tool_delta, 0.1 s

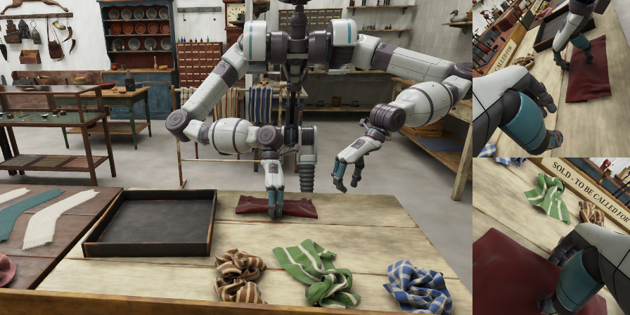R 133 580 999, 0 100 1, -9 1 -100, 59, tips 21 19 153, 30 99 154, 6 99 154. L 372 478 971, 0 100 -1, 91 0 41, 35, tips 22 -30 153, 30 -85 155, 6 -86 155. Base. Camera 1402, -1 36 93, 100 2 0

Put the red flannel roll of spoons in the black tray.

R500500500500500500493t500503500i500495500m500495500 L500500500500500500501t500500500i500500500m500500500 B500500500
